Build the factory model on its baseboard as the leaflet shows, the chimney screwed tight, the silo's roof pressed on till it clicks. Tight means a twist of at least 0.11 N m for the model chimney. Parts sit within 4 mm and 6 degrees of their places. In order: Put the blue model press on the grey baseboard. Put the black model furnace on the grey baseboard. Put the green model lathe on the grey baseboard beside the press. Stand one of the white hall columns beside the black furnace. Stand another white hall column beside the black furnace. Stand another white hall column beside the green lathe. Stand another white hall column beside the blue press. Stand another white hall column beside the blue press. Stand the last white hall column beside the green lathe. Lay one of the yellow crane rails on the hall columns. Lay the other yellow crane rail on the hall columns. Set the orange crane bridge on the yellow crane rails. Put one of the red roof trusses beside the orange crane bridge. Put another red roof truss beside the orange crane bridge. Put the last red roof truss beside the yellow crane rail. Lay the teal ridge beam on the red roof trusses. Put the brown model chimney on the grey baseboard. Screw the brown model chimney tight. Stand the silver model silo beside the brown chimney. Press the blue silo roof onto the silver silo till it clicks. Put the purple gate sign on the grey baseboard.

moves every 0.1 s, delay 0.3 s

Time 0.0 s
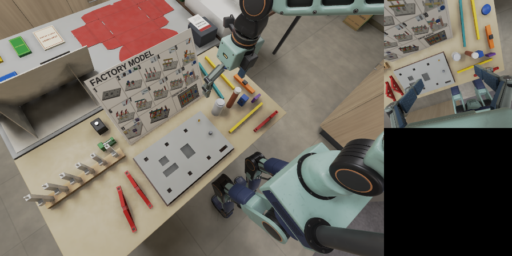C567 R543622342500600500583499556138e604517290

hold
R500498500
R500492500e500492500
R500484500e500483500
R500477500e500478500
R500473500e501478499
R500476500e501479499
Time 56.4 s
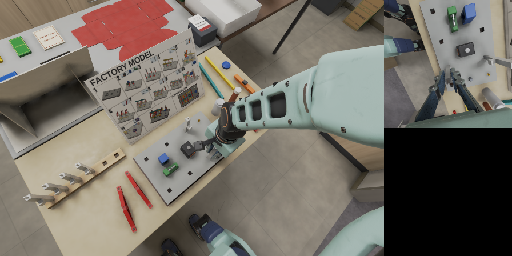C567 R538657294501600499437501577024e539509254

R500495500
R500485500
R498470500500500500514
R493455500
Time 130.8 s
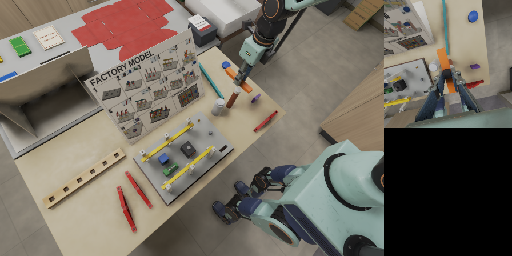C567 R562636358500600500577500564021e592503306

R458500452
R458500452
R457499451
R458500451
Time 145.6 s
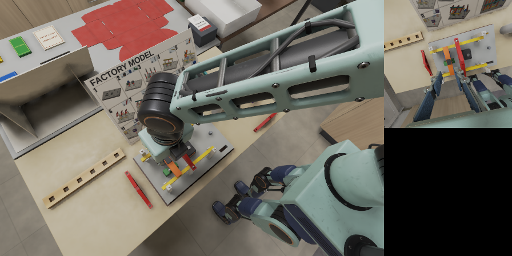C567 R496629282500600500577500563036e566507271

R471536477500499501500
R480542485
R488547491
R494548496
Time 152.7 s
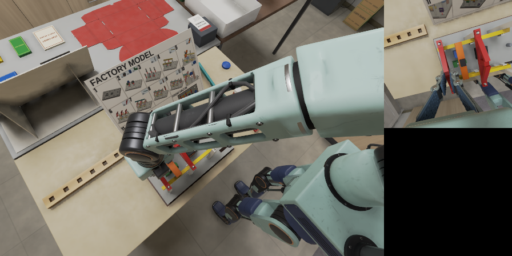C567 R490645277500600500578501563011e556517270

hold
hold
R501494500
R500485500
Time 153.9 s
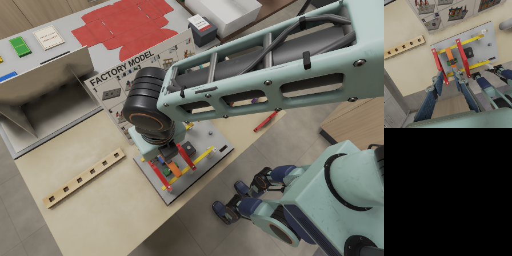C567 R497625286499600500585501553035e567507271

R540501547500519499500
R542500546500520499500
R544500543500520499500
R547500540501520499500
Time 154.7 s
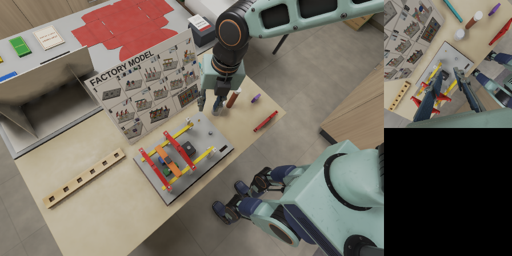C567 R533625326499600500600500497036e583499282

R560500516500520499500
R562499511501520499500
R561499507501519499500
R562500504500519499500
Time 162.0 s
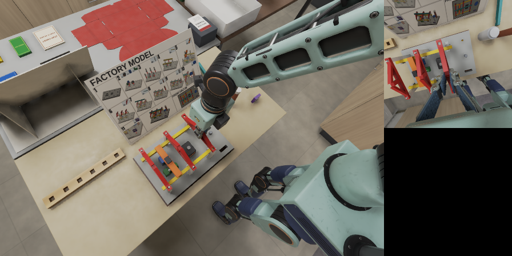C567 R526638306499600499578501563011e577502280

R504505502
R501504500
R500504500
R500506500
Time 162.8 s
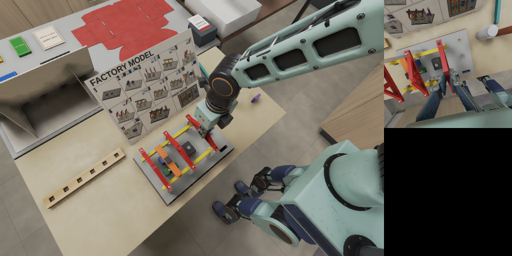C567 R529642308500600498578501562011e576503282

hold
hold
hold
hold
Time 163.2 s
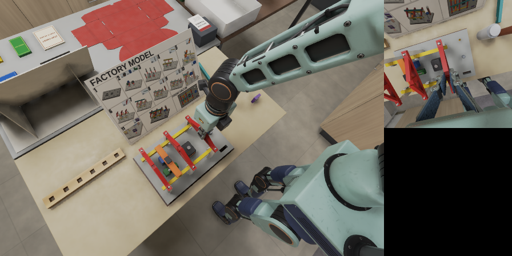C567 R529645308499600499578502562011e574504283

hold
R500503500500500500514
R500503500500500500511
hold
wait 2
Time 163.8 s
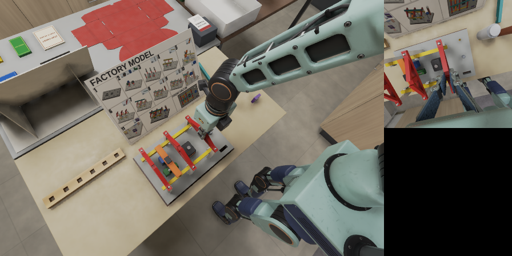C567 R529645308499600499578501562013e574504283

hold
R500494500
R501485500
R501471502500500500514
R502457505
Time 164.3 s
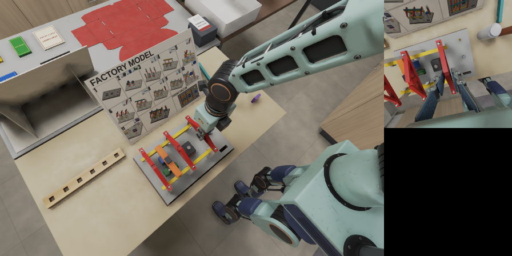C567 R529645308499600499578501562022e574504283

R506458519500501500500
R512474539500503500500
R516490554499504499500
R517498558500504499500
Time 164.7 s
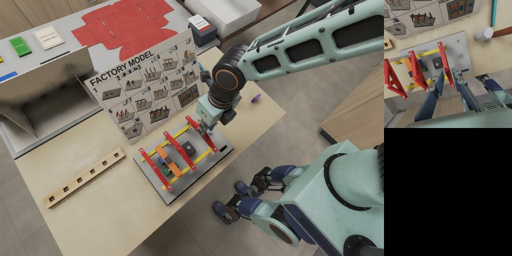C567 R530634309499600499578502562031e582499280

R518500558501504499500
R518500558501504500500
R518501558500504500500
R518501559501504500500
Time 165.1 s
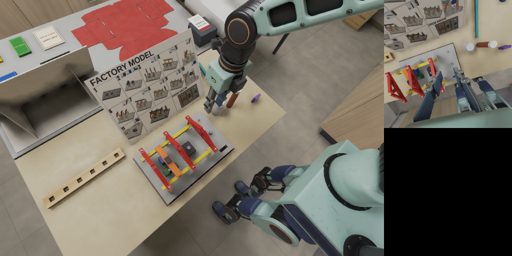C567 R536626329499600498581502558036e585499286

R518501559501504500500
R518500557501503500500
R518504556501503500500
R516510553501504500500
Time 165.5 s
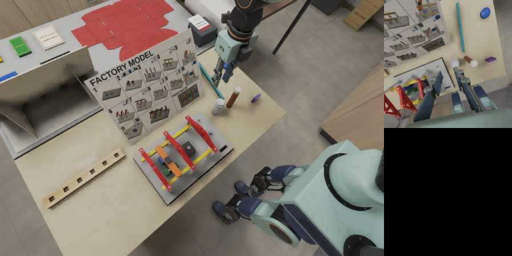C567 R543627355499600499585501553036e584504298

R512523540
R506537520501501500500
R501546505
R499549500
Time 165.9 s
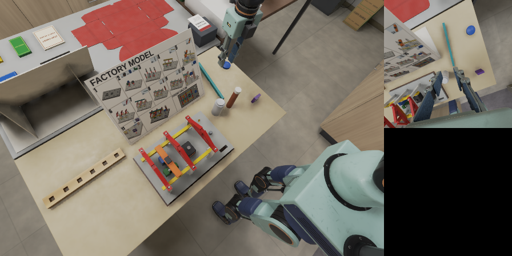C567 R551628379500600499587501548036e582512312

R500549499e486523513
R500548499e487524512
R499542499e491522512
R500532500e495517510
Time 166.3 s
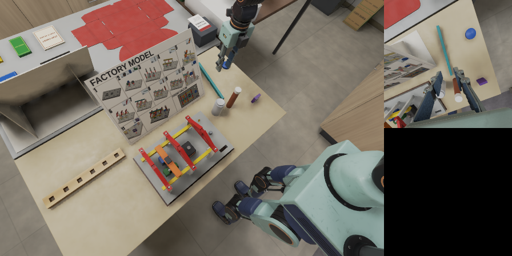C567 R552647384500600499588501548036e579523322

R500518500e498510506
R500507499e500503502
hold
R500500500
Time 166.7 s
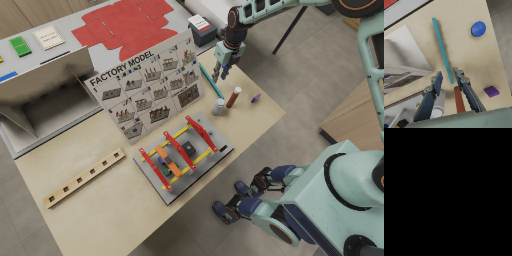C567 R552665384500600499588500548036e574533327

hold
hold
hold
R500507499
R499516499501501500500
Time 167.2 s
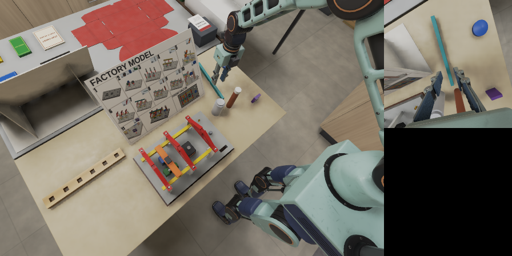C567 R552667384500600499588501548036e574534328

R499522499
R499523499
R500523500
R500519500
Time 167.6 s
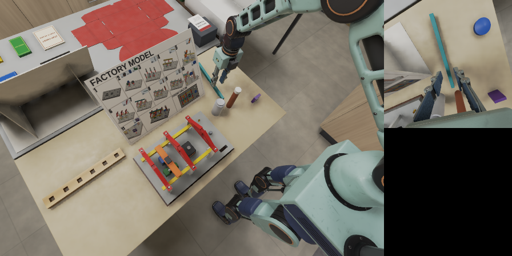C567 R552671384500600500588500547036e574536329

R500511500
hold
hold
R500500500500500500464
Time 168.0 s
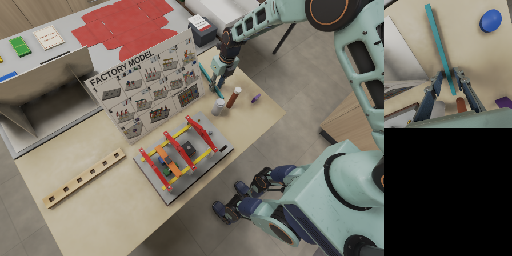C567 R552680383500600500588500547036e572542331

R500500500
hold
hold
hold
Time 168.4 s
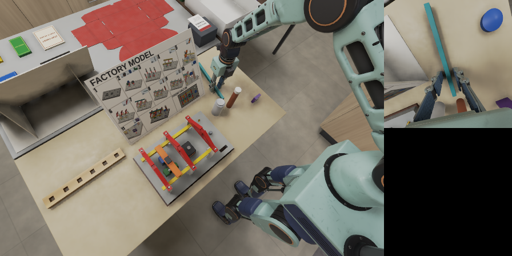C567 R552681383500600500588500547029e572543332

hold
R500498500
R500492500
R500485500
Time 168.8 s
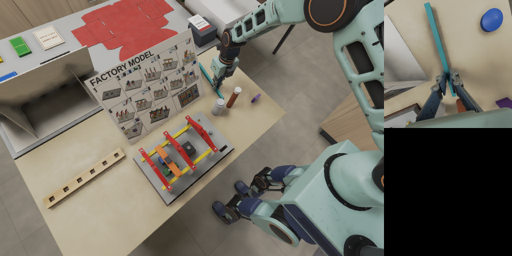C567 R552680383500600500588500547011e572543332

R500482500
R500483500
R500489500
hold
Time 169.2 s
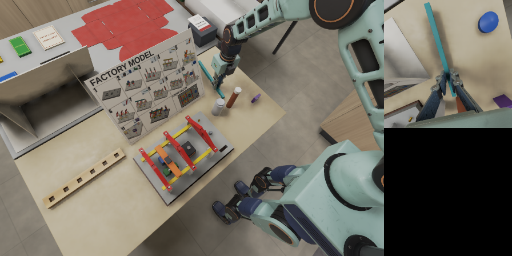C567 R552676383500600500588500547011e572540331

hold
hold
R500490500
R500478500
R500462500
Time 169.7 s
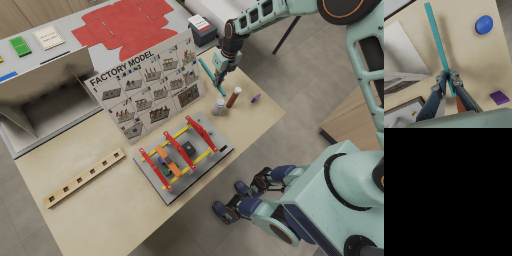C567 R552672383500600500588500547011e573537329

R500449499
R500442496500498499500
R502442490500495499500
R505446480499490500500
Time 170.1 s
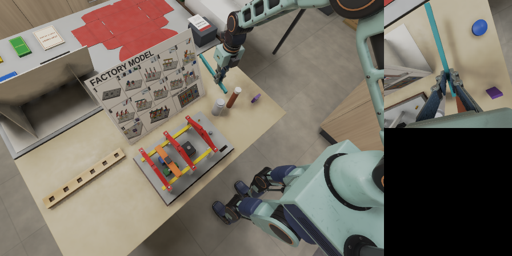C567 R552663383500600501588500547011e575531326

R508453468499484500500
R510466456499479499500
R511480446499475499500
R510491442499472499500
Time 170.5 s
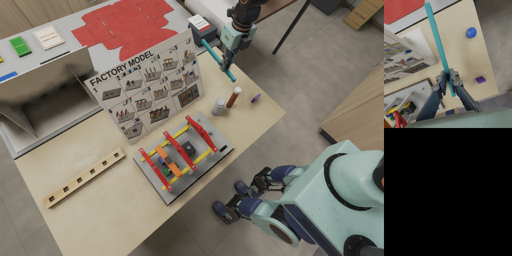C567 R553639379500600501584500554011e581515315

R508497440500470499500
R501500440499469499500
R492500441499468499500
R481500444499467499500
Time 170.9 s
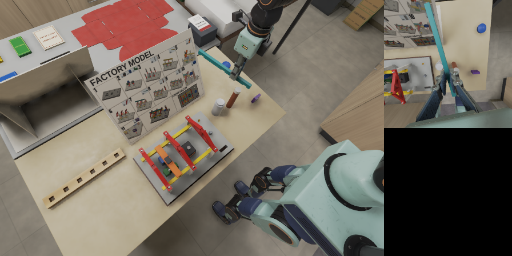C567 R558628357500600501560500580011e591501300

R471501447499466500500
R461501454499467500500
R454500461499469500500
R450500466499471500500
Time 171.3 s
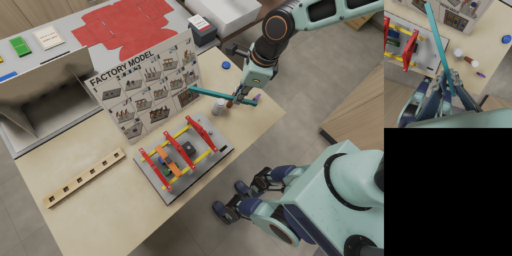C567 R555628332500600501515499599011e597495288

R449501468499472501500
R449503470499473501500
R454505473499476501500e473513500
R470511483500485501500
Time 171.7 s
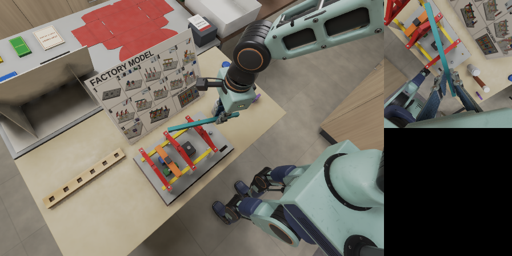C567 R536628314501600501468500595011e590496286

R488516493500493501500
R498512499
hold
R501500500
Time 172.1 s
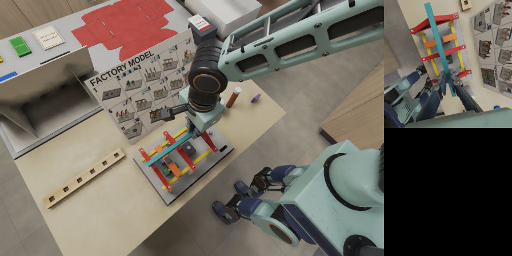C567 R517631303502600501438501578011e579502286

hold
hold
hold
R500500500494500495500
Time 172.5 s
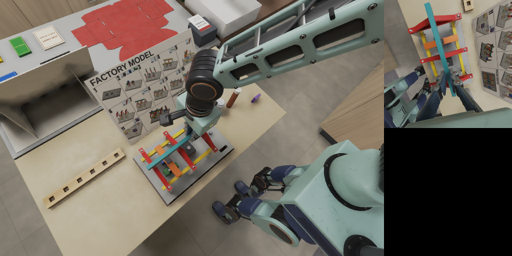C567 R517634302500600500436500577011e577503287

R501501499487500491500
R500503500484500489500
R499504501484500488500
R499504501485500488500
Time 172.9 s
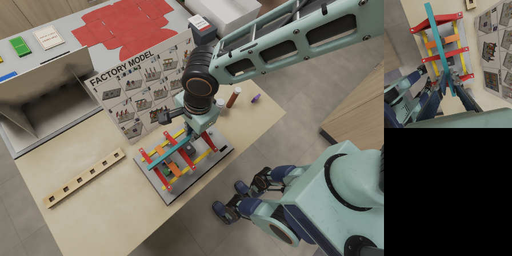C567 R517634302506600495437508577011e576504289

R499505502485500488500
R499506502488500491500
R499506502491500493500
R499505501495501496500
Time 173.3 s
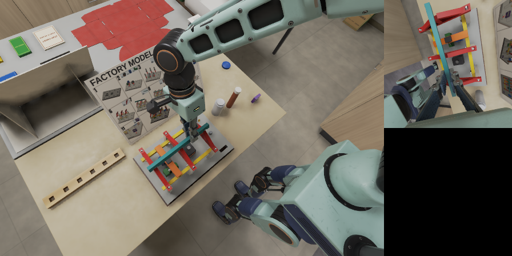C567 R517636303523593472441536572011e568515300

R499504500
R499503501501500501500
R499502501503500503500
R499501501508500507500
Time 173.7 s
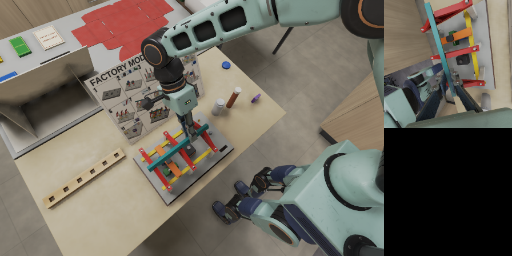C567 R516638303532587461446550567011e561526307

R501500499513500510500
R502500498515500512500
R502500498515500512500
R502500498514500511500
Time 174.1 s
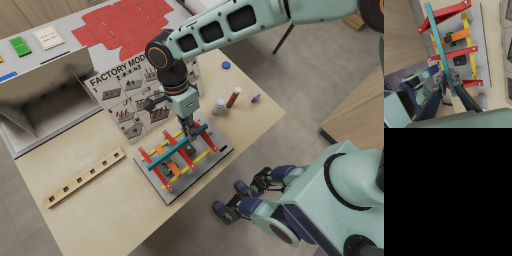C567 R516639304525592469442540571011e563523305

R502500497514500511500
R502500498512500509500
R501501498508500506500
R500502499
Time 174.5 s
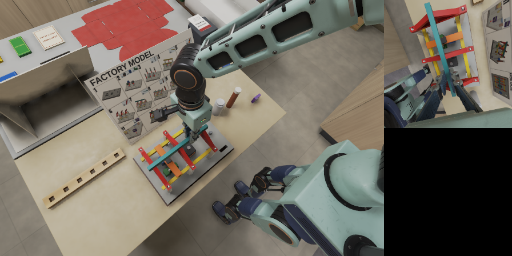C567 R517639303508599490438513577011e571510295

R500503500501500500500
hold
hold
hold
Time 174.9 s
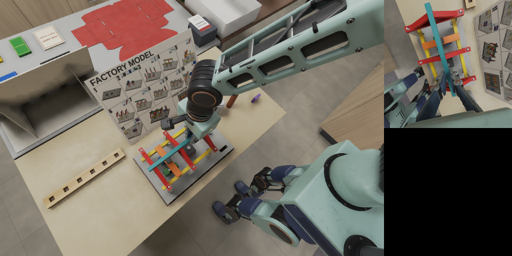C567 R517639302500600500437500578011e575505288

hold
hold
R500503500500500500514
R500503500500500500511
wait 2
R500494500
R500486500
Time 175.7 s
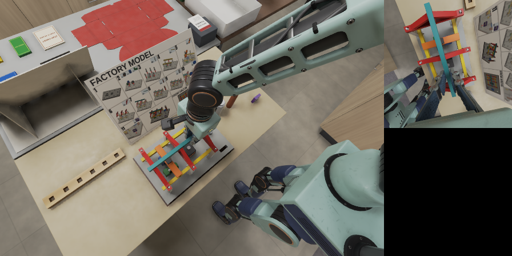C567 R517640302500600500437500578020e575505288

R506478506500500500528
R516474518500499500500
R526478530500498500500
R533489539
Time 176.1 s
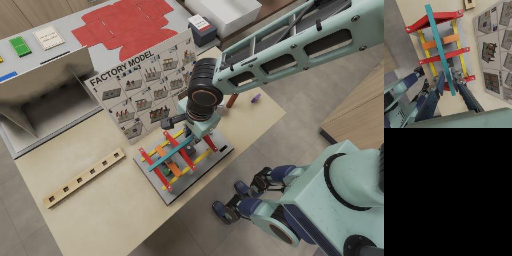C567 R517637302500600500437500578022e576504287

R538498543500498499500
R539501544500498499500
R539501545500498499500
R539500545500498500500
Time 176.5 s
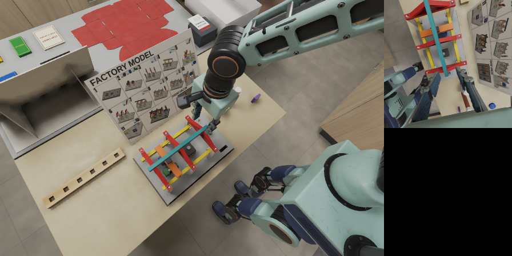C567 R528629314499600500436499576050e587499289

R539500544500498500500
R539500544501498500500
R538502544501498499500
R537506543500498499500
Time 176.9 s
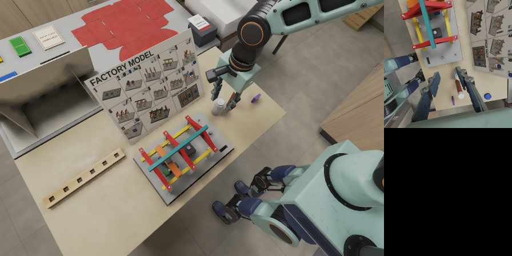C567 R544629333500600500433500574050e594498295

R533516538
R525531528501499500500e497515526
R514536516e491516523
R505529506
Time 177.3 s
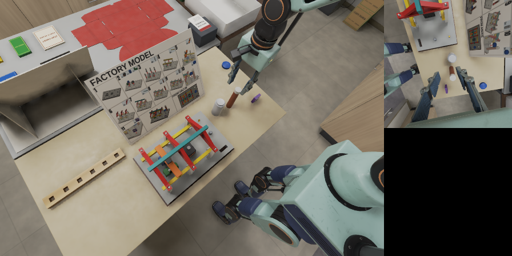C567 R561630352500600499431500572050e600499303

R501518501
hold
hold
R500500500
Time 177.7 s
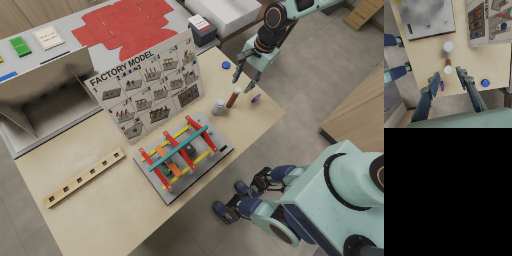C567 R568643360500600499430500571050e598506313

hold
hold
hold
R499507499
R498516499500499500500
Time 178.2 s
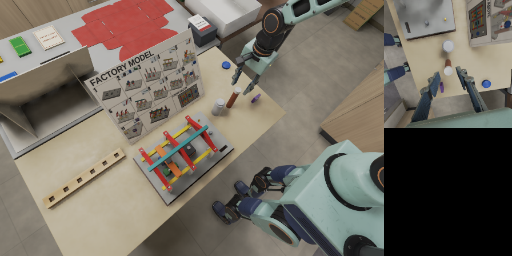C567 R568645360500600500430500571050e598507314

R499524500
R500527500
R500524500
R500518500500500500500
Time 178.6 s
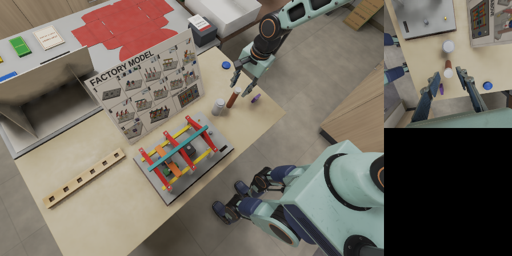C567 R568650360500600500429500571050e596508316

R500510500
hold
hold
R500500500500500500460
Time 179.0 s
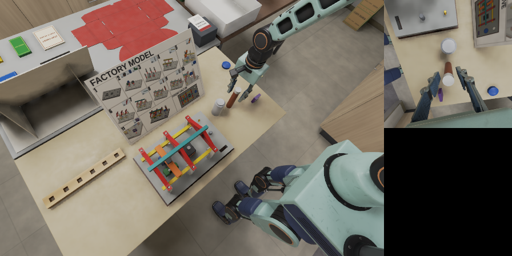C567 R568659360500600500429500571050e593514322

R500500500500500500460
R500500500500500500460
R500500500500500500461
hold
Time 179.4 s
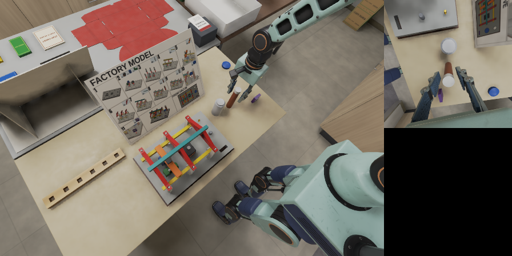C567 R568659360500600500429500571044e593515322

hold
R500499500
R500492500
R499484500
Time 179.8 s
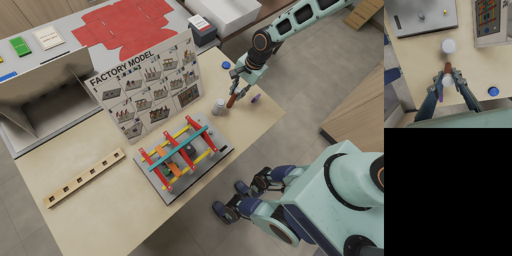C567 R568659360500600500429500571025e593515322

R500481499
R500483500
R500490500
R500496500
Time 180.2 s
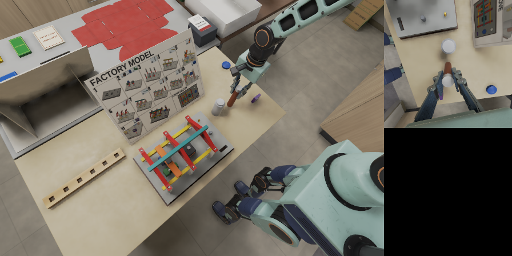C567 R568655360500600500429500571024e594513320

hold
hold
R500489500
R499476500
R497459498500498500500
